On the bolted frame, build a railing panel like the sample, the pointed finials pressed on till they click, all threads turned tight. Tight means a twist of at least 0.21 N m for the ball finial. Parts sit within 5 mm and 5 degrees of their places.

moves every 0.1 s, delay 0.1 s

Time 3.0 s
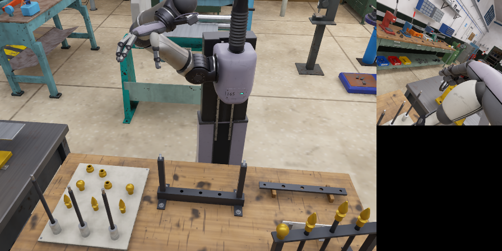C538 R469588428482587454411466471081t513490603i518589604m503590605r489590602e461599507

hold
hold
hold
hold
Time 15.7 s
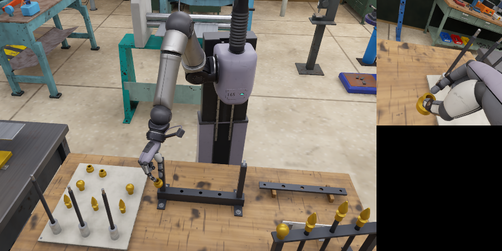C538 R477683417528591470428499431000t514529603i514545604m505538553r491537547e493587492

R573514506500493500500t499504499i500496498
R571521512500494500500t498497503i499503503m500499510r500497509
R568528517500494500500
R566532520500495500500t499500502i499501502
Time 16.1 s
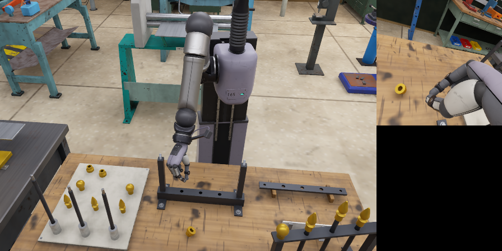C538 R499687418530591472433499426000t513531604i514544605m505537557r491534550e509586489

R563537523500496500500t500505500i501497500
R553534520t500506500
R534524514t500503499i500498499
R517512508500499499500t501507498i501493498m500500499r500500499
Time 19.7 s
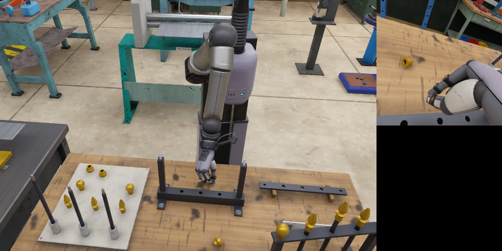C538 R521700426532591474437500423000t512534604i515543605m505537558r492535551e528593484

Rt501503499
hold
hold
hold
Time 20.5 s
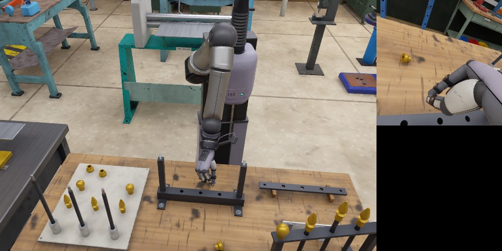C538 R521700426532591474437500423000t512533603i515543605m505537558r492535551e528593484

hold
R500495497500499500500t500501500i500499500
R500490492500496500500t500492501i499509501m500500502r500500502
R498483480500491500500t500483501i498519501m500500504r500499503
R497479467500486501500t500481500i498521500m500500505r500499504
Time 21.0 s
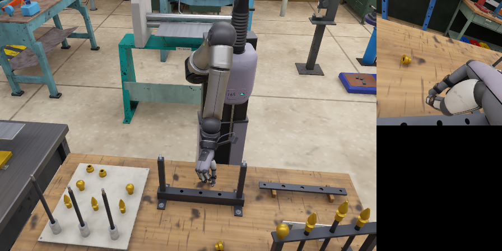C538 R521699425532591474437500422000t512532604i515544606m505537558r492535552e527592484

R496478452499481501500t500486500
R495481441499477501500
R495489434499475501500t500498500
R496499431500474501500i500500499
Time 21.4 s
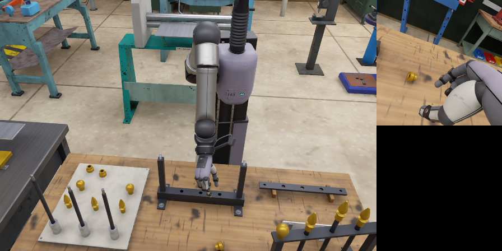C538 R520693413536591480452499412024t512514604i513564606m505537563r492534555e515592482

R498513434500474501500
R500527440500474501500
R502540450500475501500t501501500
R503550461500476501500
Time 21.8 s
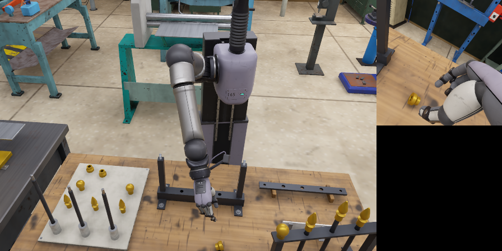C538 R520697390539592493483500401024t512514604i513564605m505537563r492534555e494605472

R503553474499477501500t500501500
R503552485499480500500
R503544494499486500500
R502533499500492499500
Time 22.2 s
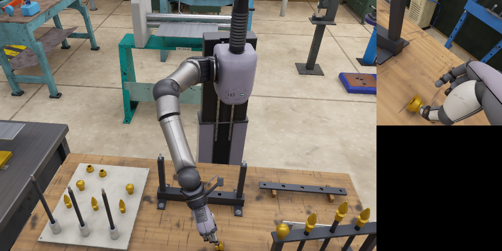C538 R521713382538592503508500400023t513515604i513564605m505537563r492534555e482632465

R503520501
hold
hold
hold
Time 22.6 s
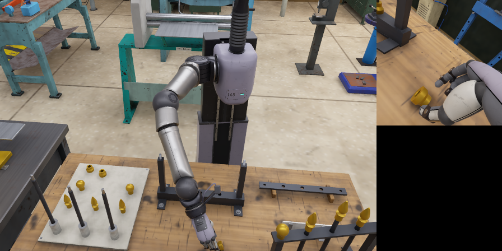C538 R522720381539592505512500401023t512515604i513564605m505537563r492534555e481643464

R501500501
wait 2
R501502501
R502505501
R503511501
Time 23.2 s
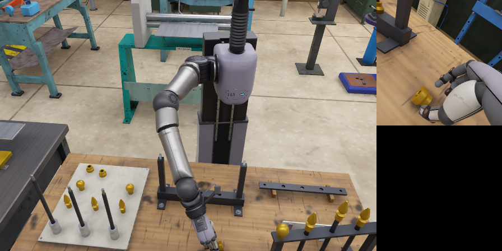C538 R522720381539592505512500401023t512515604i513564605m505537563r492534555e481644464

R504514501
R503514501
R502510502
R501505501
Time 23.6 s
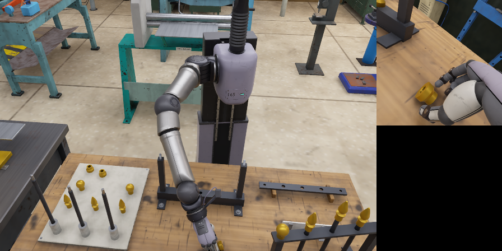C538 R522725381539592505512500401023t512515604i513564605m505537563r492534555e482647464

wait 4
R501499501
R501499502
hold
R501499502
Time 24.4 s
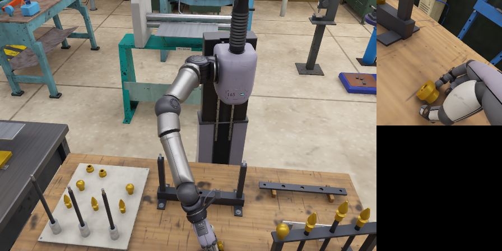C538 R523726382539592505512500401023t512515604i513564605m505537563r492534555e483648464

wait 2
Rt500504500i500497500
Rt500505500i500496500
hold
Rt500504500i500496500
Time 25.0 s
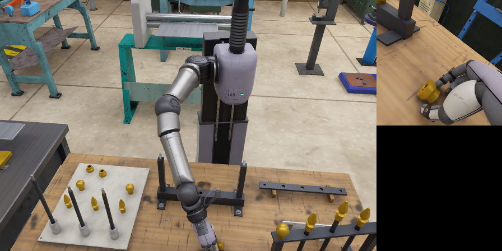C538 R523726382539592505512500401020t512517604i513562605m505537563r492534555e483648464

Rt500504500i500496500
hold
Rt500504500i500496500
Rt500504500i500496500
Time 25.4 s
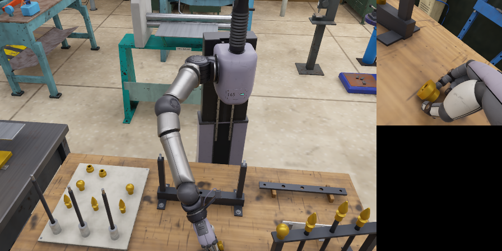C538 R523726382539592505512500401013t513522604i513558605m505537563r492534555e483648464

hold
Rt500499500i499500500
Rt500504499i500495499m500500499r500500499
Rt501510497i501490497m500500497r500500498
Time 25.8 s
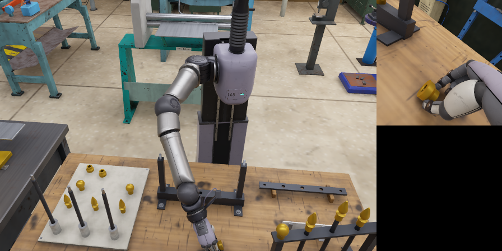C538 R523726382539592505512500401010t513524605i513556605m505537563r492534555e483648464

Rt501514496i502487496r500500497
Rm500500497
Rt501514496i502488496m500500497r500500498
Rr500500498
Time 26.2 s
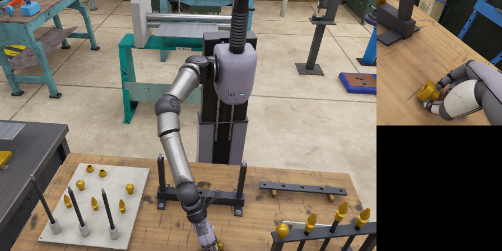C538 R523726382539592505512500401008t513525604i513554605m505537560r492534553e483648464

Rm500500497r500500498
Rr500500498
hold
Rm500500498r500500498
R501496501
R501493501
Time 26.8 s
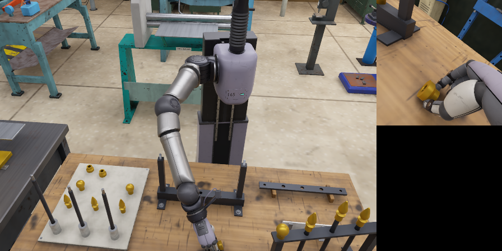C538 R523726382539592505512500401008t512525604i513554605m506537555r492534549e483648464

R501487501m500500498r500501499
R501483501
R501482501
R501485501m500501499r500501499
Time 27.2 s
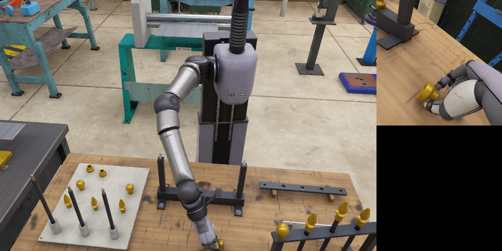C538 R523722382539592505512500401008t512525604i513554605m506537553r492534548e482645464

R500490501
hold
hold
hold
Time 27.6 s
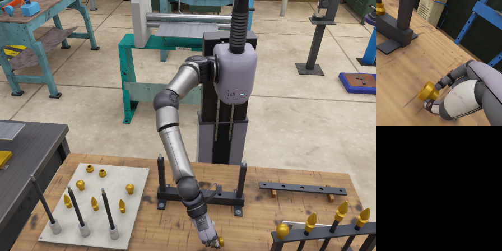C538 R523720382539592505512500401008t512525604i513554605m506538552r492535547e482643464

hold
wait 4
Re514487495
Re518483494
R501498500499500501500e519483494
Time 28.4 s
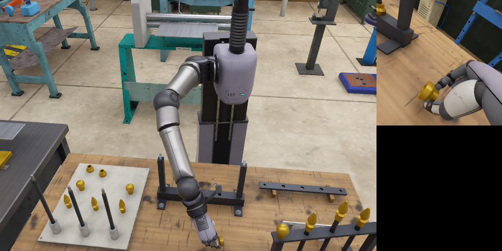C538 R523720382539592505512501401008t512525604i513554605m506538552r492535547e482642464

R500498500499500501500e515487496
Re515491495
R500497501
R501493501498499503500
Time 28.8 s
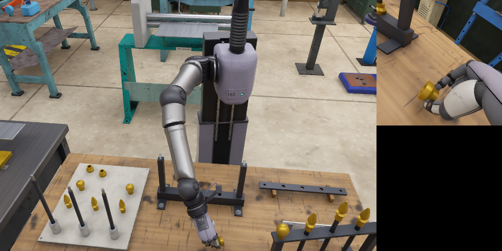C538 R523720382539592505513500401008t512525604i513554605m506538552r492535547e487637462

R501487502496499506500
R500480505493497512500
R499475508490496516500
R497474512488495520500
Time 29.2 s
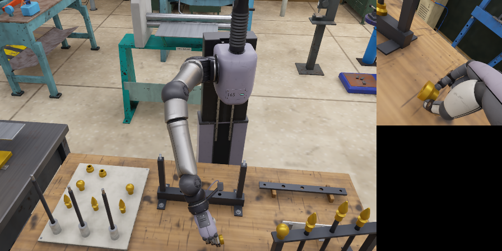C538 R522716382532595501515497401008t512525604i513554605m506538552r492535547e489633462

R495475516488495522500
R493477519488495523500
R491480522488495524500
R490484524489496524500e517465512
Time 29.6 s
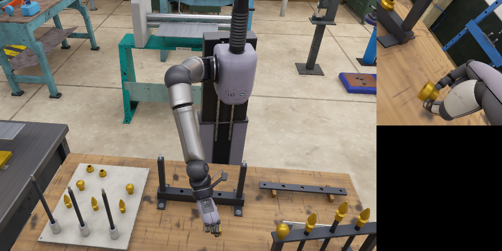C538 R520709386509599490522488403008t512525604i513554605m506538552r492535547e492620465

R488488526490496524500e520469512
R487493527491496525500e523474510
R486498528492496525500e529479508
R487504528493496526500e534486504
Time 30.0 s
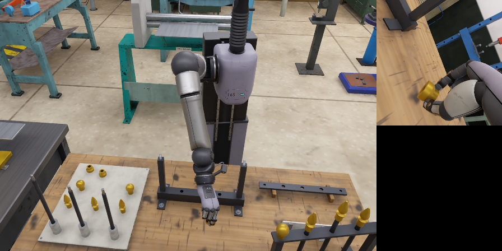C538 R515706394484596479530484406008t512525604i513554605m506538552r492535547e498610469

R488509527494496526500e538493501
R489515525495495526500e541501498
R489520523497495526500e543509495
R491524520498494526500e546518493
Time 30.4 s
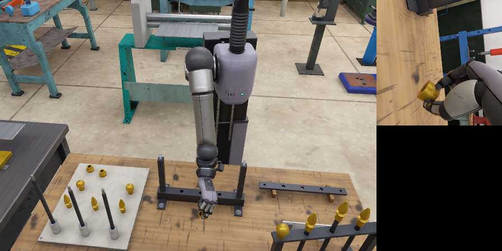C538 R510709401460587471538488408008t512525604i513554605m506538552r492535547e509606469

R494527516498495525500e545525492
R497525511498495522500
R499523507499496517500e525525493
R500518504499497511500e510520493
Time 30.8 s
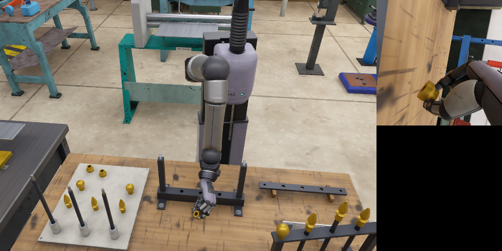C538 R508716406441574467545497411008t512525604i513554605m506538552r492535547e522613467

R500516502e499516493
R500514502e496512494
R500512502e496510495
R501507501
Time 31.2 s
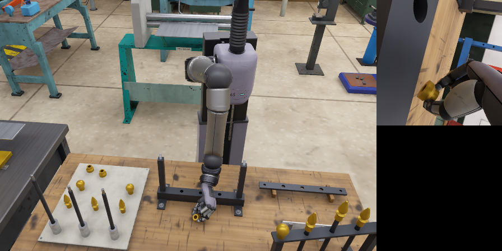C538 R507722406436569466547500412008t512525604i513554605m506538552r492535547e524619465

hold
hold
hold
Rt501510498i501491498r500501500
Rt500503499i500497499r500501500
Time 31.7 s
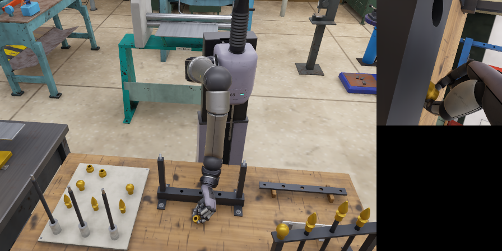C538 R507723406436569465547500412008t512525604i513554605m506538552r492535547e524620464

Rt500499500i500501500r500499500
Rt500497500i500502500r500499500
Rt500497500i500503500
Rt500495500i500504500
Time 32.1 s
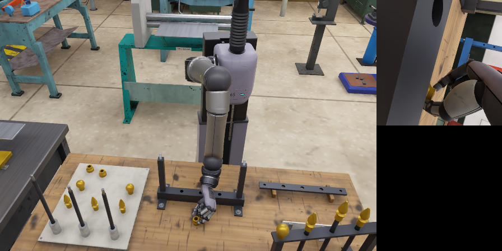C538 R507723406437569465547500412012t512523604i513556605m506538552r492535547e524620464

R500500501t500493500i500506500m500499504r500499504
Ri500505500m500500505
Ri500504500m500500505r500499505
Rm500500505r500500505
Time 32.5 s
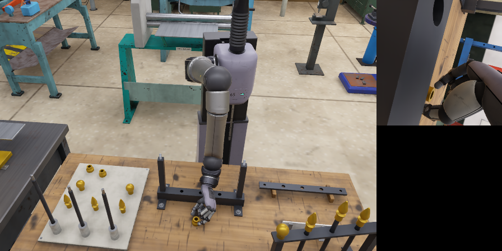C538 R507723406437569466547500412020t512517604i513561605m506537555r492534550e524620464

R501499501m500499504
Rm500499504
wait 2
R501498501
R502495501
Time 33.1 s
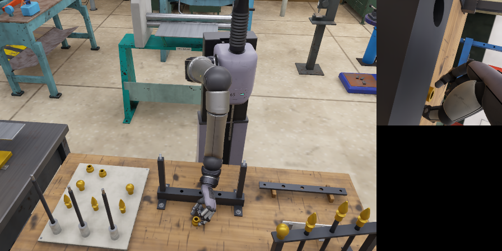C538 R507723406437569466547500412022t512516604i513563605m506537562r492534555e524620464

R503490502
R505481503
R507473504
R508467505
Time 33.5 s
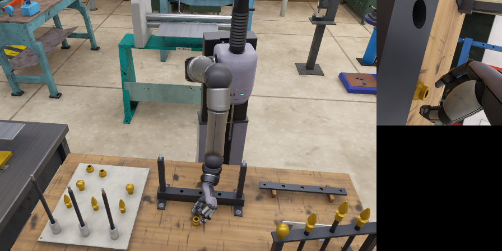C538 R508720407437569465547500412022t512516604i513563605m506537562r492534555e524618465

R509464506
R508464506e505470519
R508465505e499471518
R507471504e495476514
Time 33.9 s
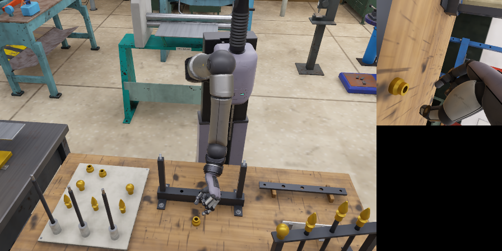C538 R511709408437569465547500412022t512516604i513563605m506537562r492534555e526609470

R505479503e493483510
R503488502e494490506
Re497496503
hold
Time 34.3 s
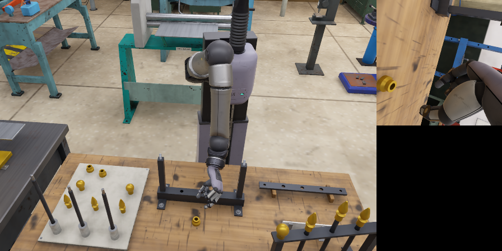C538 R512703409437569466547500412022t512516604i513563605m506537562r492534555e525603474

hold
hold
R500494501500502498500
R500488501499504495500
R498480500499507489500
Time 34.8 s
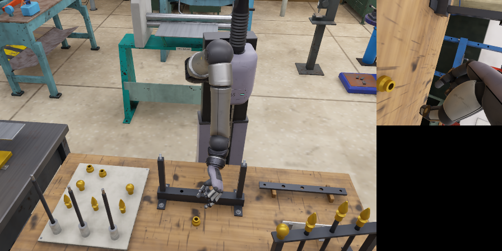C538 R512702409437570466547499412022t512516604i513563605m506537562r492534555e524603474

R496475499498510484500
R492472497497512481500
R488473495497513479500
R483477492497513478500
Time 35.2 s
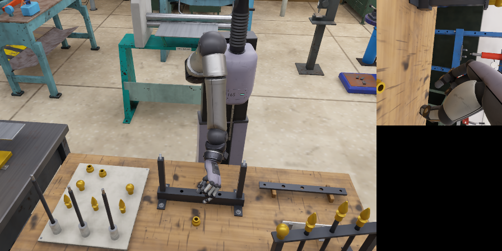C538 R511695409446579470536490407022t512516604i513563605m506537562r492534555e519597477

R478482490498513478500
R475490489498513478500
R474498489499513478500
R477508490499514478500
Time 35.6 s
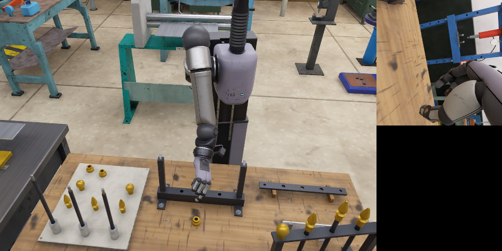C538 R506691406460588474522482404022t512516604i513563605m506537562r492534555e506594480

R480515491499513478500e452519493
R486521494500513478500e455523492
R491523497500513478500e457525493
R497525500500513478500e463526494
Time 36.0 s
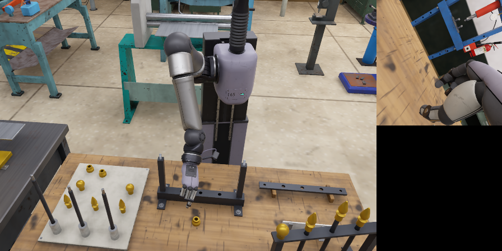C538 R499695403481596479501478402022t512516604i513563605m506537562r492534555e492598478

R502525502501513478500e467527495
R506525504501513478500
R508524505502514478500
R510523506502514478500
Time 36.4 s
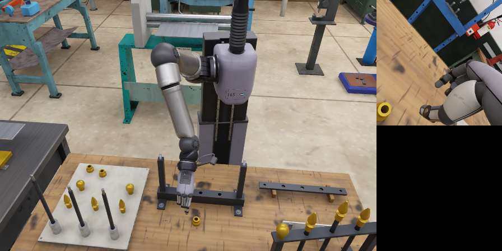C538 R500703403499598481484481403022t512516604i513563605m506537562r492534555e481606477

R511523507502514479500
R511523507502513479500
R510522507502513479500
R508521506502512480500
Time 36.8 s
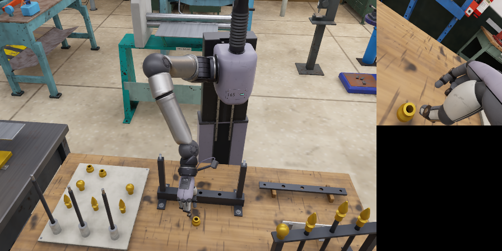C538 R504711405521596481464490407022t512516604i513563605m506537562r492534555e474615476

R506521505502512482500
R504522503502508488500
R502522502
R502521501
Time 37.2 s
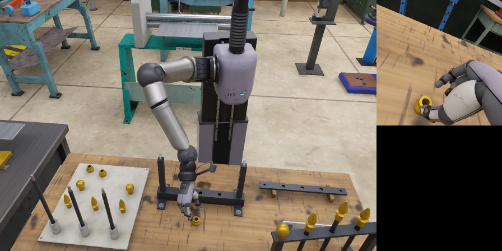C538 R506718406536591480453499412022t512516604i513563605m506537562r492534555e469623476

R501519501
R501513501
hold
hold
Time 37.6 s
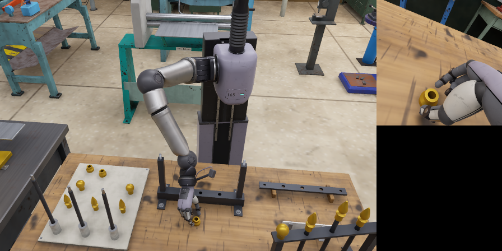C538 R506723406537591480452500412022t512516604i513563605m506537562r492534555e468628474

hold
R501500501
hold
Rt500504500i500496500
Rt500505500
Ri500496500
